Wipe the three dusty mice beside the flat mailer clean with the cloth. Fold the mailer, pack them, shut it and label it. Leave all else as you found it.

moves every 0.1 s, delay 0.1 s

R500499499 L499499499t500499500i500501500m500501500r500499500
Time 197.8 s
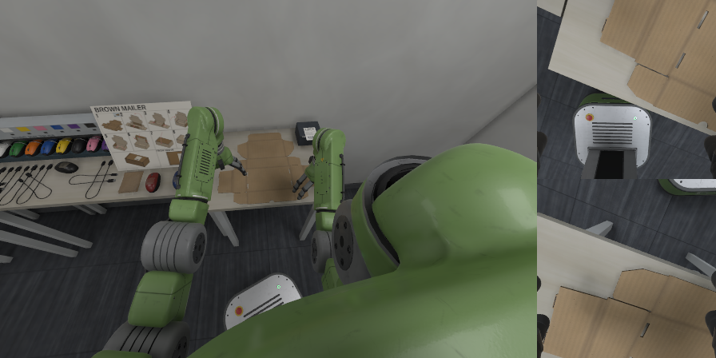C556 R546663351500600500411500454126t518426647i518574647m482574647r482426647e540618276 L459644349500600500589500546126t518574647i518426647m482426647r482574647e455597274

R506500508503491493500t500506500i500494500m500494500r500506500 L488501495500493500500t500494500i500506500m500506500r500494500
R515501522507477482500t500512500i500489500m500489500r500511500 L471504490500482500500t500488500i500512500m500512500r500488500
R517499535510466474500t500511500i500489500m500489500r500511500 L458506487500474500500t500489500i500511500m500511500r500488500
R514494543511463470500t500509499i500489499m500490499r500510499 L453506486500472500500t500491500i500511500m500511500r500489500
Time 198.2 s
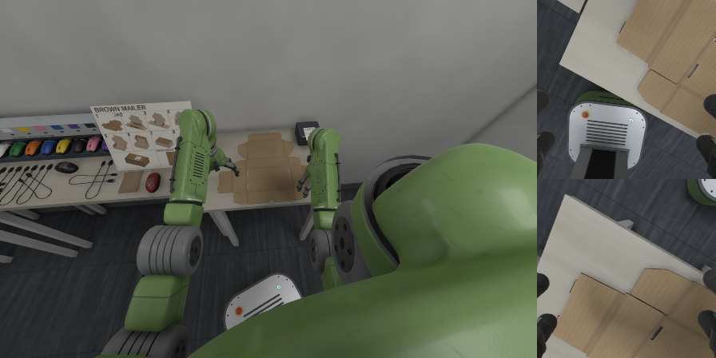C556 R551664359519598510429521433111t518437647i518563647m482563647r482437647e539619278 L449646347500600500577500564110t518563647i518437647m482437647r482563647e450600271

R507488548511462470500t500506500i500490500m500490500r500510500 L453507486500472500500t500494500i500511500m500511500r500489500
R500483551511462470500t500505500i500496500m500496500r500504500 L454507486500472500500t500495500i500511500m500511500r500489500
R490477553511462470500t500505500i500496500m500496500r500504500 L455506486500472500500t500495500i500511500m500511500r500489500
R480473553511462469500t500500501i500491501m500491501r500509501 L455506486500473501500t500493500i500511500m500511500r500489500
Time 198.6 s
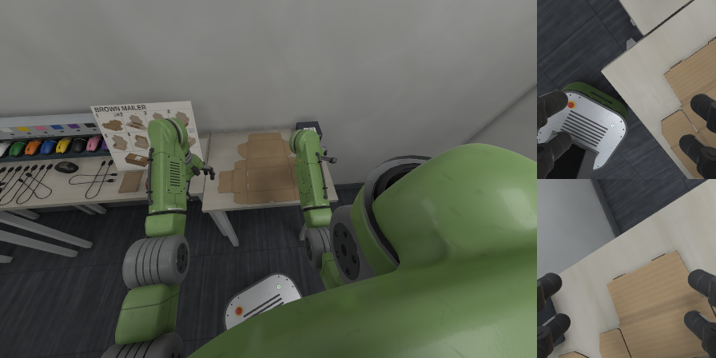C556 R552657381544580540487550414095t518444647i518555647m482556647r482444647e537622281 L431649341501600500545499589090t518555647i518450647m482450647r482550647e443604267

R468469551512462469500t500513501i500471498m500471498r500529498 L455507486500473501500t500492500i500510500m500510500r500496500
R458467549512462469500t500501500i500500499m500500499r500500499 L454507486500472500500t500491500i500504500m500504500r500495500
R447465544513462469500t500510500i500494500m500494500r500506500 L454506486500472500500t500491500i500503500m500503500r500496500
R437463539514462468500t500496499i500515500m500514500r500486500 L454506487500472500500t500502500i500502500m500502500r500498500
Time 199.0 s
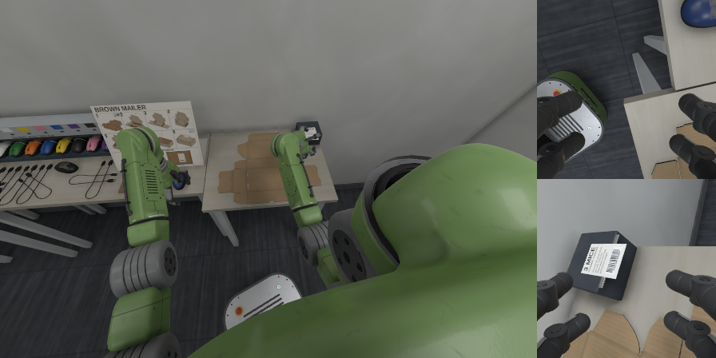C556 R537644403542552574552553433077t518450648i518544647m482544647r482456647e533624283 L412652336501600500507500600071t518545647i518458647m482458647r482543647e436607265

R427463532515463468500m500509500r500491500 L455506487500473501500t500493499i500518497m500518497r500483497
R419464524516463469500 L455506486500473501500t500498500i500501500m500501500r500499500
R411466514517464469500 L455506486500472500500t500496500
R405468504518464469500 L455505486500472500500t500499500
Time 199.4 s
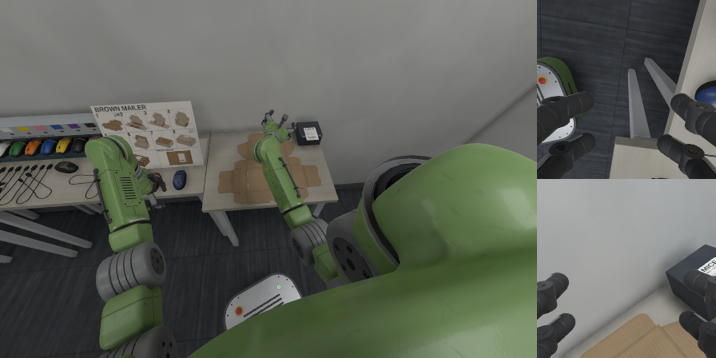C556 R504628414514520597594528480089t518448647i518553647m482552647r482448647e530626285 L393655331501600500468500595063t518542647i518463647m482463647r482538647e428609264

R425477498514472477500 L467504490500479501500r500503500
R462488497507485489500 L484502494500490501500
hold
hold
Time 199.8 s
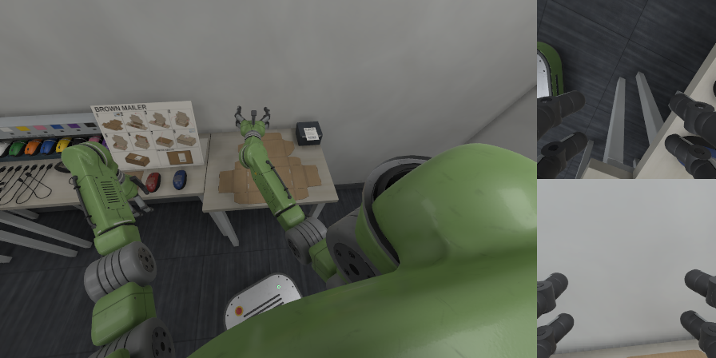C556 R484622414493508599599508507090t518447647i518553647m482553647r482447647e528626285 L384656328501600500450500587065t518541647i518460647m482460647r482541647e425610264

R502500499
hold
hold
L501499499
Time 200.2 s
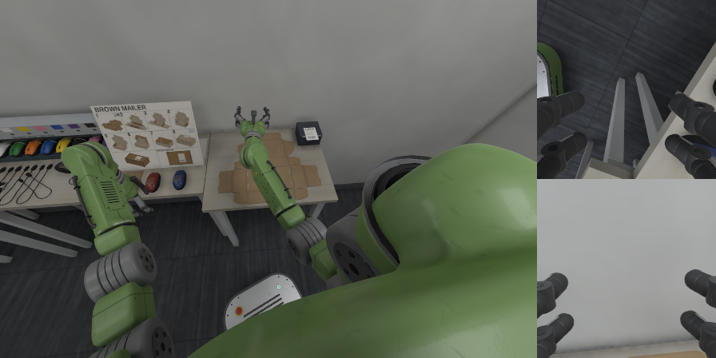C556 R484622414492507599599509507090t518447647i518553647m482553647r482447647e528626285 L384656328500600500451500587065t518541647i518460647m482460647r482541647e424610264

hold
hold
hold
R500499499501500499500
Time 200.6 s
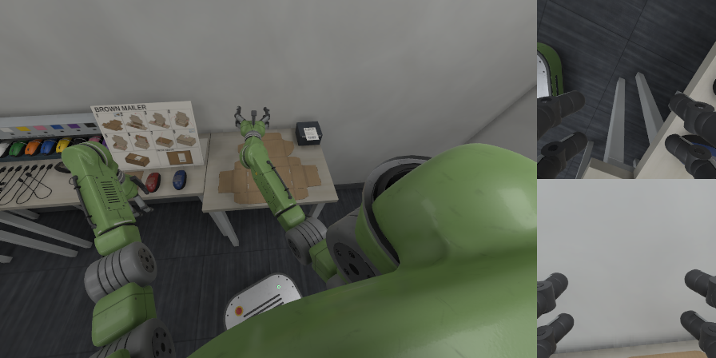C556 R484622414492507599599509507090t518447647i518553647m482553647r482447647e528626285 L385656328500600500451500587065t518541647i518460647m482460647r482541647e424610264

R498496499502499498500
R494490499505496494500e499497501
R487481498510493489500e500497501
R479475496514490483500e499498501
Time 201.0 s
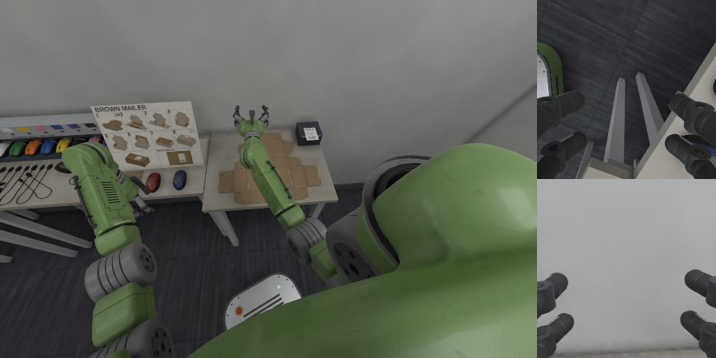C556 R481619414488501599599499512090t518447647i518553647m482553647r482447647e528626285 L385656328500600500451500587065t518541647i518460647m482460647r482541647e425610264

R470471491518486477500e499499501 Le499501501
R462469486522483471500e500499501
R455474479525481467500e500499501 Le499501501
R449481472526479464500
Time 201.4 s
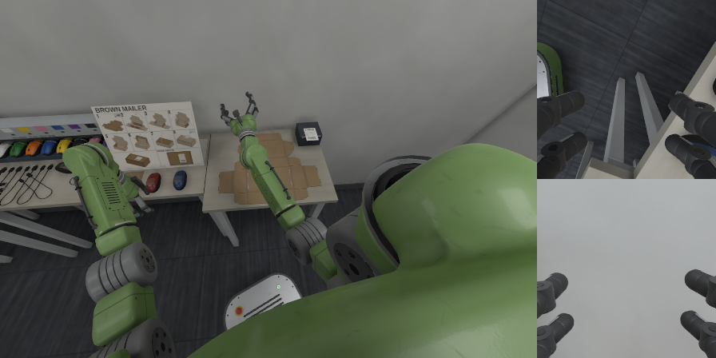C556 R465607408463482591586457526090t518447647i518553647m482553647r482447647e528625285 L385656328500600500451500587065t518541647i518460647m482460647r482541647e424611264

R447493466525477462500
R449504462525477461500
R454515460524477462500
R462524461522478464500
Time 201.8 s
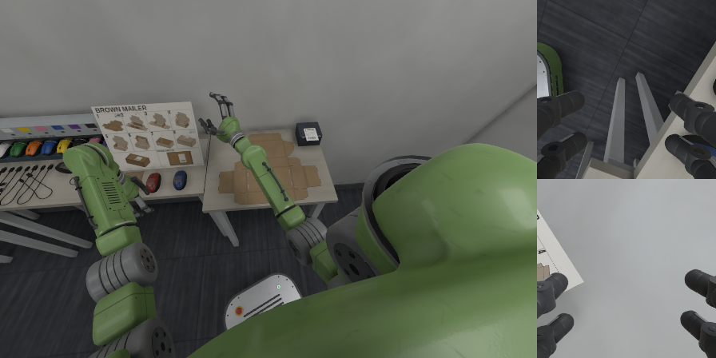C556 R443608393428484568541412523090t518447647i518553647m482553647r482447647e528626285 L385657328500600500451500587065t518541647i518460647m482460647r482541647e424611264

R471530464519480467500
R480531469516483471500
R487527475513486476500
R493521482509489482500
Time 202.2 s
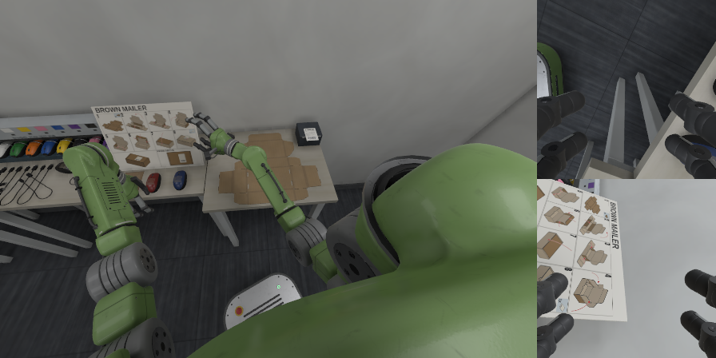C556 R433621380412504547498400505090t518447647i518553647m482553647r482447647e528626285 L385657328500600500451500587065t518541647i518460647m482460647r482541647e425611264

R497512490505493490500
R500504496
R501501498500499499500
hold
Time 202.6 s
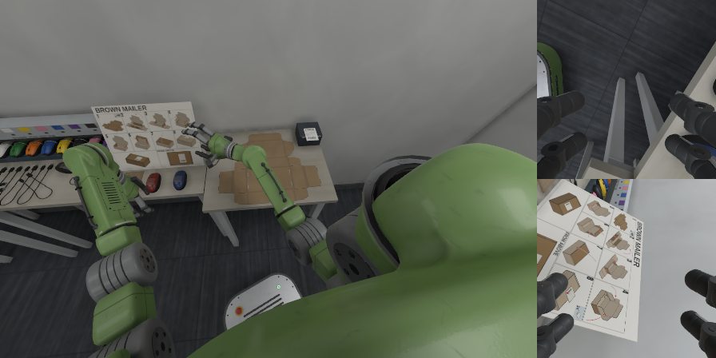C556 R432625377410510542489401500090t518447647i518553647m482553647r482447647e528626285 L385657328500600500451500587065t518541647i518460647m482460647r482541647e424611264

hold
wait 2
R501498499
hold
hold
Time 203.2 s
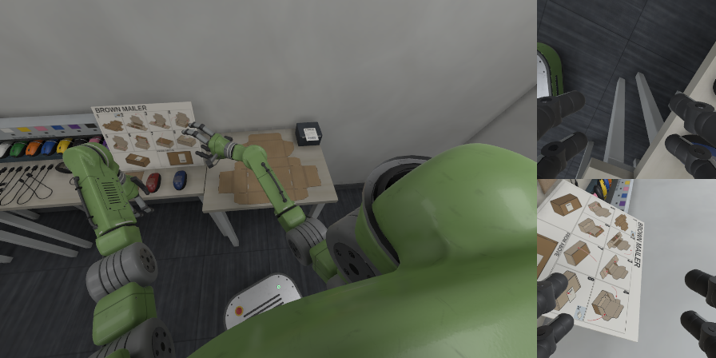C556 R432624377410511542488401500090t518447647i518553647m482553647r482447647e528626285 L385657328500600500451500587065t518541647i518460647m482460647r482541647e424611264

hold
R504507486505497487500
R506516474510495475500
R508520468512494469500 L501498499
R508521467512493468500
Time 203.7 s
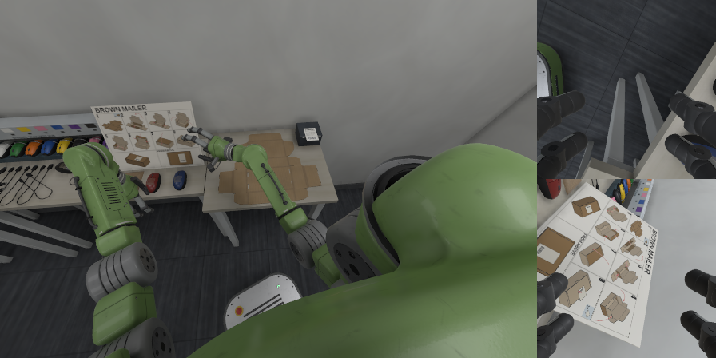C556 R434629371412527539467406491090t518447647i518553647m482553647r482447647e530624280 L385657328500600500451500587065t518541647i518460647m482460647r482541647e425611264

R508520468512493467500
R507521469512493468500 L500499500
R507521469512493468500
R506521468512493468500
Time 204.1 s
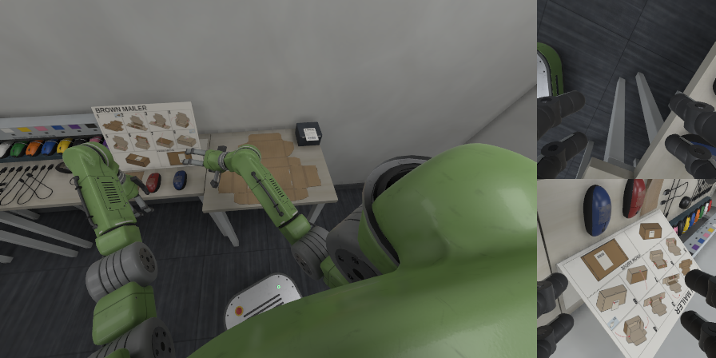C556 R437639358428557539432433471090t518447647i518553647m482553647r482447647e531621275 L384656329500600500451500587065t518541647i518460647m482460647r482541647e424611264

R507521468512493468500 L501498499
R507522467512493468500
R506522467512493468500
R506521469511494470500 L501499499499500500500
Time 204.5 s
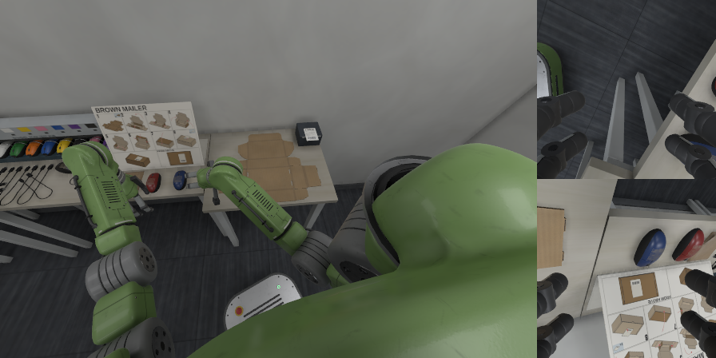C556 R441649345455577546414476455090t518447647i518553647m482553647r482447647e530619272 L384656329500600500451500587065t518541647i518460647m482460647r482541647e424611264

R504512481508496480500
R502504493 L501499500
hold
R501500499
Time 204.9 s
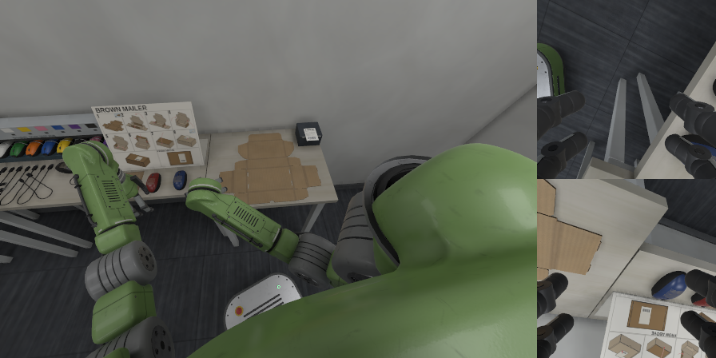C556 R443653339471581551413501450090t518447647i518553647m482553647r482447647e528619272 L385656329500600499451501587065t518541647i518460647m482460647r482541647e424610265

hold
hold
R501502500e499501501 L501501499e499502501
R501508500e499506501 L501508499e499507500
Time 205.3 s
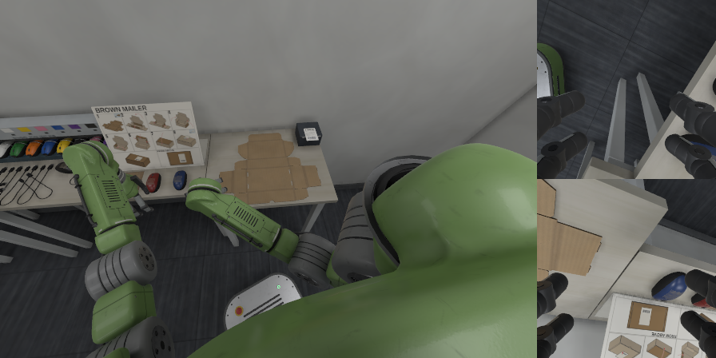C556 R443653339471581551413500450090t518447647i518553647m482553647r482447647e528619272 L385656329500600499451500587065t518541647i518460647m482460647r482541647e424610265

R501517499e500512501 L501517499e499514500
R501518499e499515501 L501518499e499516500
R501516500e499515501 L500515500e499515501
R500512500e499514501 L500512500e499514501
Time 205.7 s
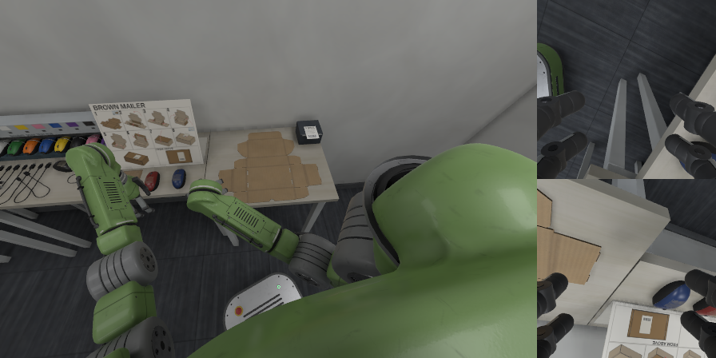C556 R443655339471581551413500450090t518447647i518553647m482553647r482447647e528619272 L385657328500600499451501587065t518541647i518460647m482460647r482541647e424612265

R501513499e499515501 L501513499e499514501
R501511499e498514501 L501511499e499513501
Re498511502 Le499509501
hold
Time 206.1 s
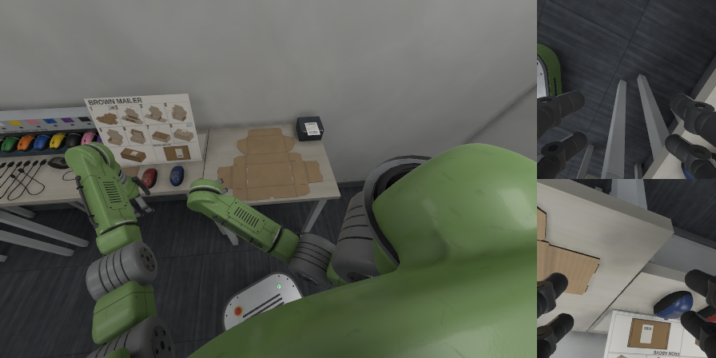C556 R443654339471581551413500450090t518447647i518553647m482553647r482447647e528619272 L385657329500600499451501587065t518541647i518460647m482460647r482541647e424611265

hold
hold
hold
Rt500507500i500496500m500509500r500491500
Rm500510500r500493501
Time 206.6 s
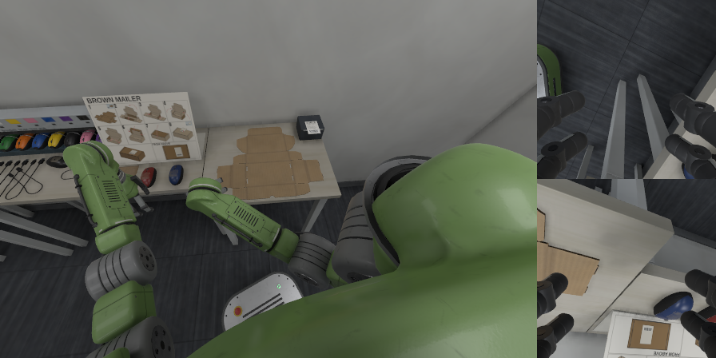C556 R443654339471581551413500450089t518448647i518553647m482553647r482447647e528619272 L385656329500600499451500587065t518541647i518460647m482460647r482541647e424610265

Rt500505500m500518496r500493500
Rm500517495r500493500
Rm500515496r500493500
Rm500510498r500493500
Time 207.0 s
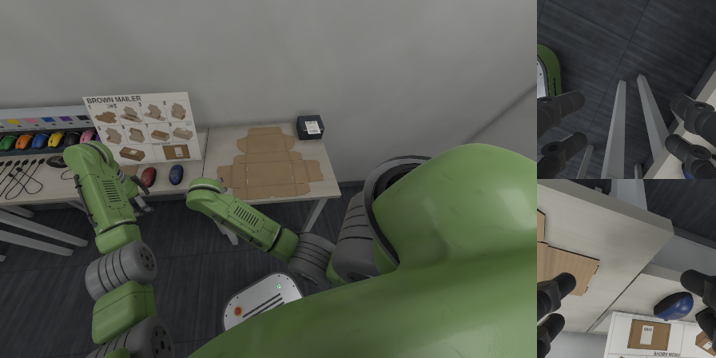C556 R443654339471581551413500450080t518454647i518549647m482572644r482436647e528619272 L385656329500600499451500587065t518541647i518460647m482460647r482541647e424610265

Rm500507498r500494499
Rm500507497
Rm500508497
hold
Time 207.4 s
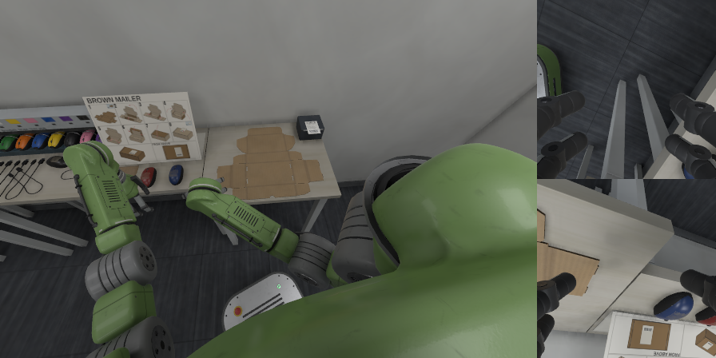C556 R443654339471581551413500450080t518454647i518549647m482583641r482430647e528619272 L385656329500600499451500587065t518541647i518460647m482460647r482541647e424610265

Rt500501500m500505498
Rm500506497
Rt500502499m500506497
Rm500505497 B502505497
B505514491
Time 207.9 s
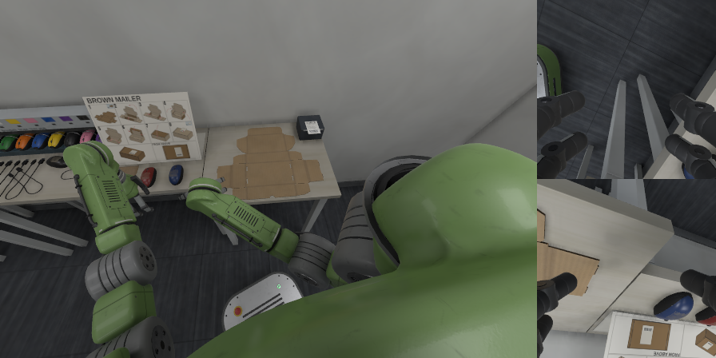C556 R443654339471581551413500450078t518456646i518549647m482593636r482429646e528619272 L385656329500600499451500587065t518541647i518460647m482460647r482541647e424610265

Rt500501500 B509524484
B513534479
B518543473
B521550468
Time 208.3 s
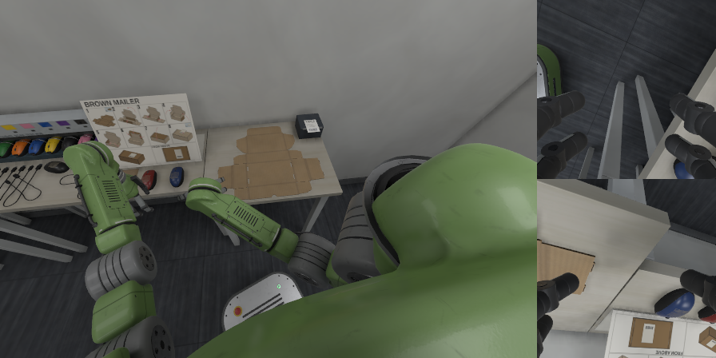C556 R442654339470581551413500450077t518457646i518549647m482594635r482429646e524619271 L384656329500600499451500587065t518541647i518460647m482460647r482541647e420610266

B523556464
B525560461
B527564459
B527565458
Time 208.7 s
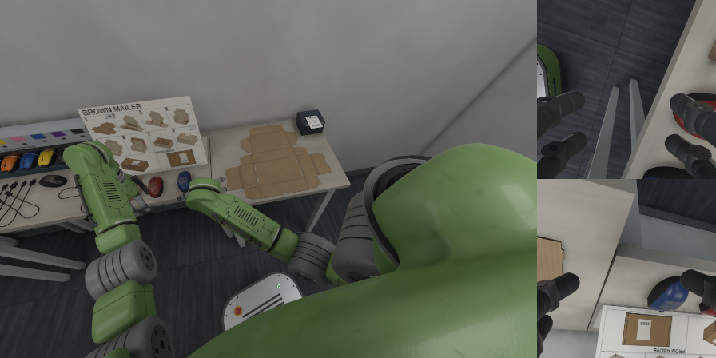C556 R442654339471581551413500450077t518457646i518549647m482594635r482429646e525619271 L384656329500600500451500587065t518541647i518460647m482460647r482541647e421610266

B527565458
B527563459
B525560461
B523555464
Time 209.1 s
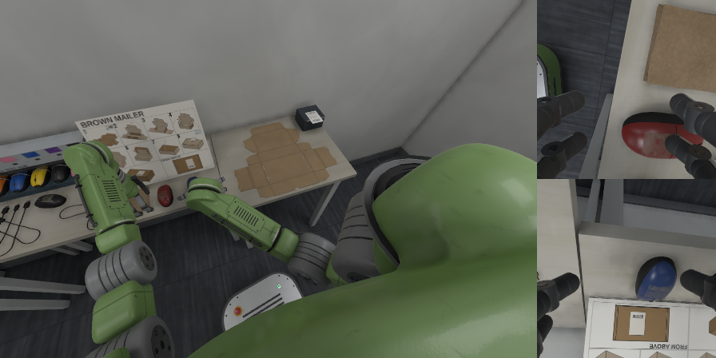C556 R443654339471581551413500450077t518457646i518549647m482594635r482429646e526619272 L385656329500600500451500587065t518541647i518460647m482460647r482541647e422610266

B520549468
B517541474
B513533479
B509523485
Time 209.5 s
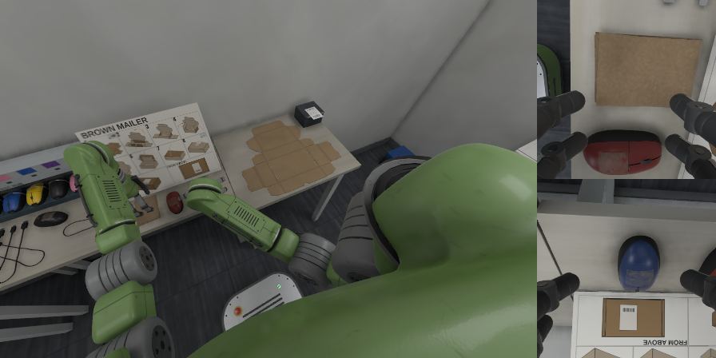C556 R443654339471581551413501450077t518457646i518549647m482594635r482429646e528619272 L385656329500600499451501587065t518541647i518460647m482460647r482541647e424610265

B505513491
hold
hold
hold
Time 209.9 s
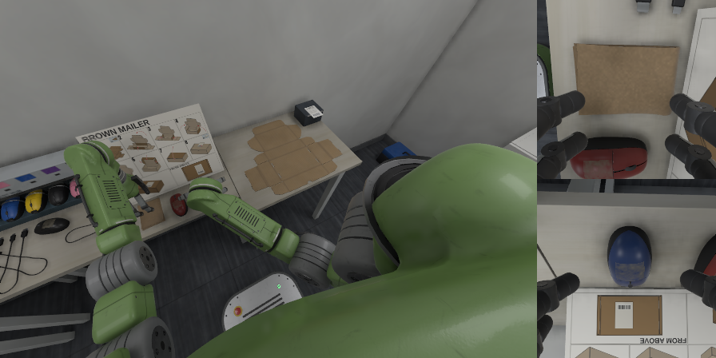C556 R443654339471581551413500450077t518457646i518549647m482594635r482429646e529619272 L385656329500600499451501587065t518541647i518460647m482460647r482541647e426610265

hold
hold
L496511497500499500500
L493522495
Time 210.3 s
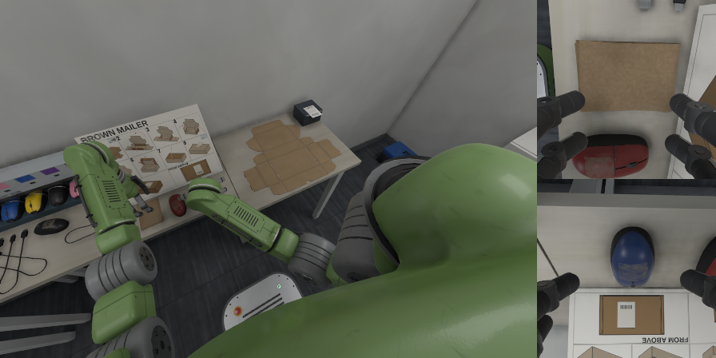C556 R442654339471581551413500450077t518457646i518549647m482594635r482429646e528619272 L384656329500600499451500587065t518541647i518460647m482460647r482541647e424611265

L493526494501498500500
L494523495501498500500
L496519496
L498515498
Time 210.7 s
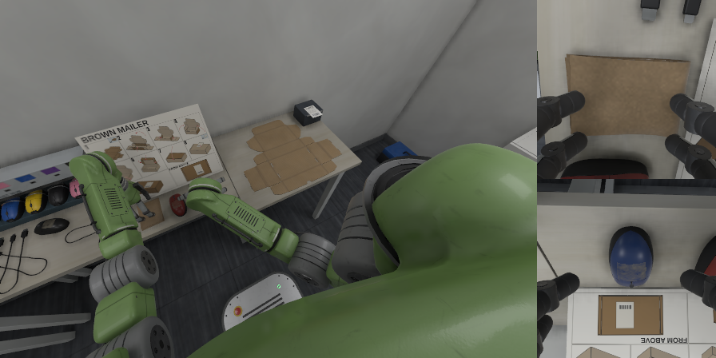C556 R443654339471581551413500450077t518457646i518549647m482594635r482429646e528619272 L381667327500600500449500586065t518541647i518460647m482460647r482541647e423616263

L499512499
L501511499
L501509499
L501509500
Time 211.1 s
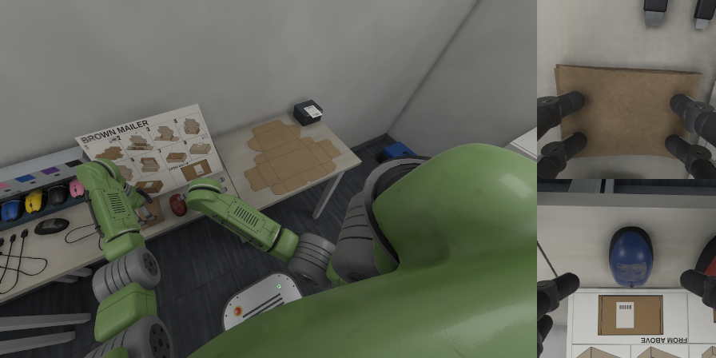C556 R443654339471581551413500450077t518457646i518549647m482594635r482429646e528619272 L381672326500600500448500586065t518541647i518460647m482460647r482541647e424618263

L501505500
hold
hold
L501504499t500497500i500503500m500503500r500497500
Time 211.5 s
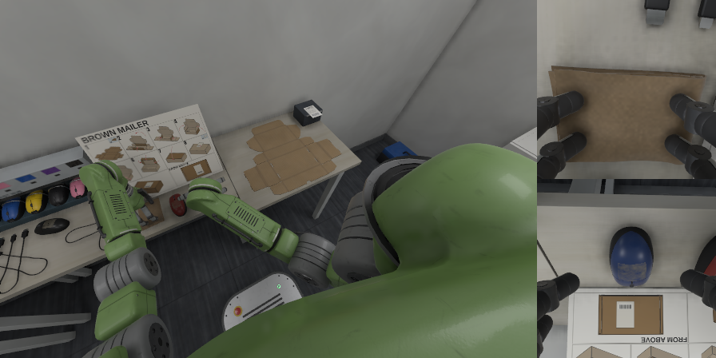C556 R442654339471581551413500450077t518457646i518549647m482594635r482429646e528619272 L381673327500600500449500586065t518540647i518459647m482459647r482540646e423618263

Lt500495500i500505500m500505500r500495500
Lt500495500
Lt500495500i500505500m500505500r500495500
Lt500495500i500505500m500505500r500495500
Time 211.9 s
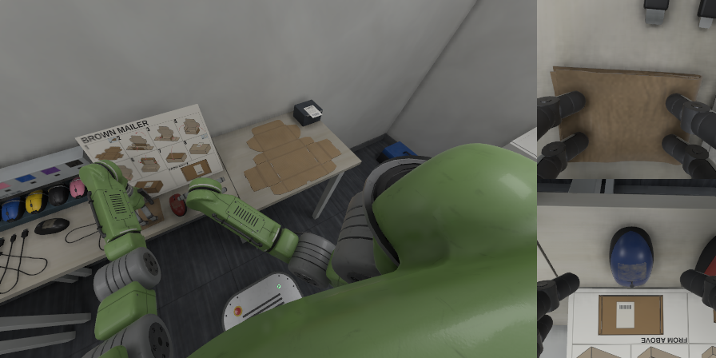C556 R442654339471581551413500450077t518457646i518549647m482594635r482429646e528619272 L381673327500600500449500586059t518536647i518461646m482462647r482537646e423618263

Lt500495500i500505500m500505500r500495500
Lt500495500i500505500m500505500r500495500
Lt500495500i500505500m500505500r500495500
Lt500495500m500505500r500496500
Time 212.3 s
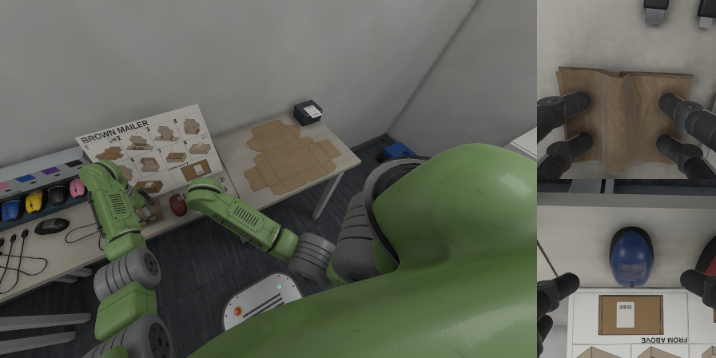C556 R442654339471581551413500450077t518457646i518549647m482594635r482429646e528619272 L381673327500600500449500586049t518531647i518466646m482466646r482532646e423618263

Lt500495500i500504501r500496501
Lt500495500i500504501m500505501r500496501
Lt500495500i500504500m500504500r500496500
Lt500495500i500505500m500505500r500495500
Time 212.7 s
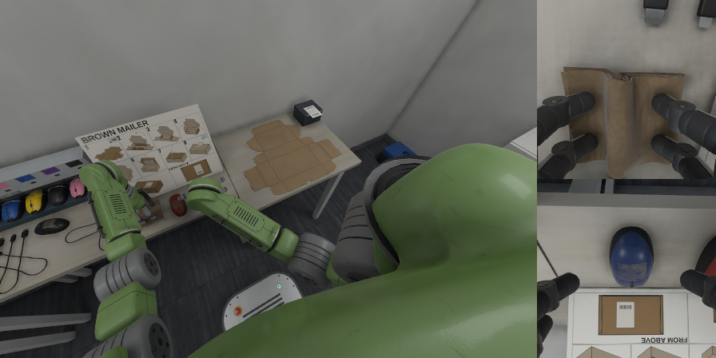C556 R442654339471581551413500450077t518457646i518549647m482594635r482429646e528619272 L381673327500600500449500586040t518525647i518469646m482470647r482528647e423618263

Lt500495500i500505500m500505500r500495500
Lt500495500r500495500
Lt500495500i500504500m500504500r500495500
Lt500495500i500504500m500505500r500495500
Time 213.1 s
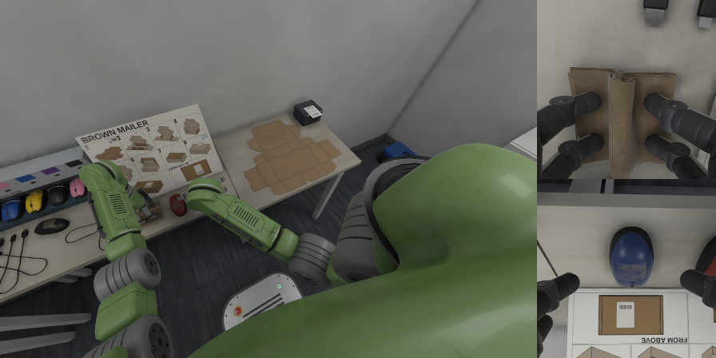C556 R442654339471581551413500450077t518457646i518549647m482594635r482429646e528619272 L381673327500600500449500586029t518519647i518474646m482475646r482522646e423618263

Lt500495500r500495500
Lt500495500i500504501m500504500r500496500
Lt500495500m500504500r500496500
Lt500495500i500504500m500504500r500496500
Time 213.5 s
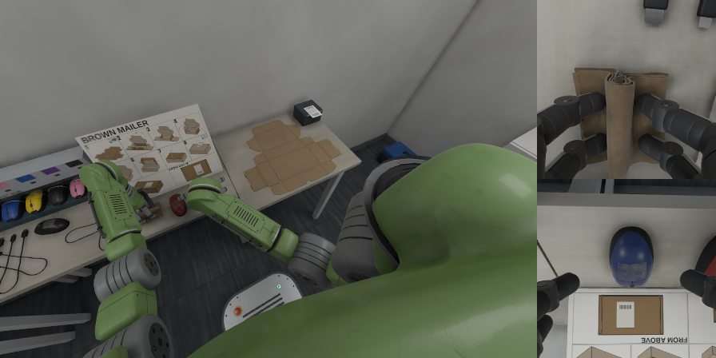C556 R442654339471581551413500450077t518457646i518549647m482594635r482429646e528619272 L381673327500600500449500586020t518513647i518477646m482480646r482517646e423618263

Lt500495500i500504500m500504500r500496500
Lt500495500i500504500m500504500r500496500
Lt500495500i500504501m500504501r500496501
Lt500495500i500504501m500504501r500496501
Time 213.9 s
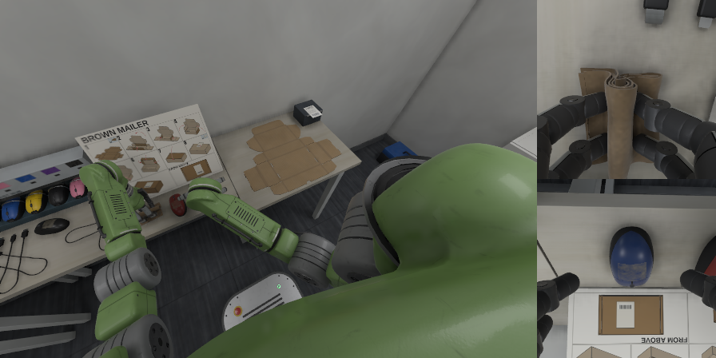C556 R442654339471581551413500450077t518457646i518549647m482594635r482429646e528619272 L381673327500600500449500586010t518507647i518481646m482484646r482512646e423618263

Lt500495500i500504500m500504500r500495500
Lt500495500i500505500m500505500r500494500
Li500505500m500506500r500494500
Lt500499499i500501500r500494500
